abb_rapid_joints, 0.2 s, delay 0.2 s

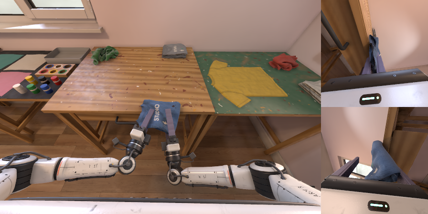R joints 31 18 -100 82 -80 -87 30, 478 -26 831, 94 14 30, 30 4 -95, 118. L joints 35 35 -95 104 -65 -66 21, 497 51 831, 95 -30 0, 0 0 100, 10. Torso joints 341. Base. Camera 146 1 1304, 63 1 -77, 1 -100 0
T_ROB_R: MoveAbsJ [31.5,18.1,-100.5,82.5,-80.0,-87.1,29.9], vmax, fine, tool0;
T_ROB_R: g_MoveTo 117.8;
T_ROB_L: MoveAbsJ [34.9,35.0,-94.7,104.4,-65.0,-65.6,21.3], vmax, fine, tool0;
T_ROB_L: g_MoveTo 10.0;
Set_torso [340.6];
Set_base [0.0,0.0,0.0];

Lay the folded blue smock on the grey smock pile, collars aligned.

T_ROB_R: MoveAbsJ [32.4,21.5,-99.1,90.1,-75.8,-84.4,25.2], vmax, fine, tool0;
T_ROB_R: g_MoveTo 76.8;
T_ROB_L: g_MoveTo 5.7;
Set_base [0.0,0.1,0.0];
